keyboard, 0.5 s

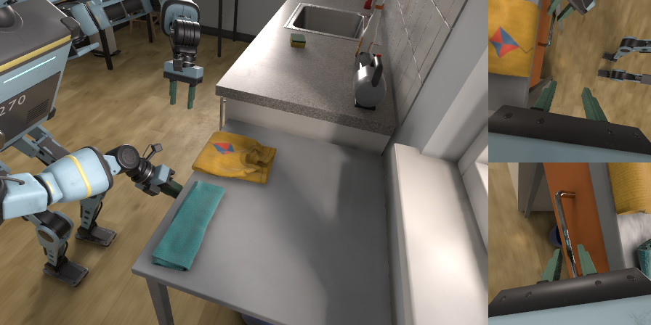R -143 708 622, 66 74 14, 75 -62 -25, 30. L -160 527 850, -8 97 -25, -95 0 31, 49. Base. Camera 1437, 5 67 74, 100 -8 0

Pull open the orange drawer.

R> d4 f5 w1
